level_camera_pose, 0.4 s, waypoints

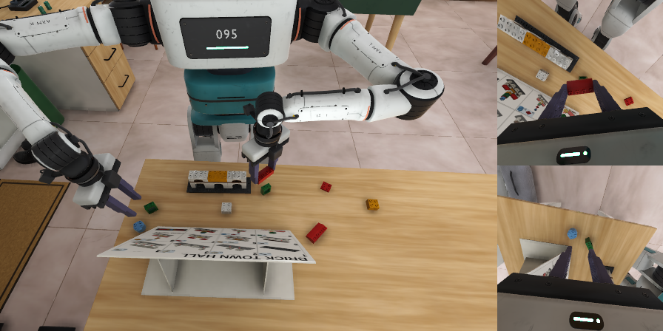R -329 632 288, 20 98 0, 1 0 100, 41. L 49 618 392, 0 100 1, 76 -1 65, 62. Base. Camera 741, 1 83 56, 100 -1 0
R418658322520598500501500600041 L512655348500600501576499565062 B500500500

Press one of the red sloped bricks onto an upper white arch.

L498654352500600500598500520052
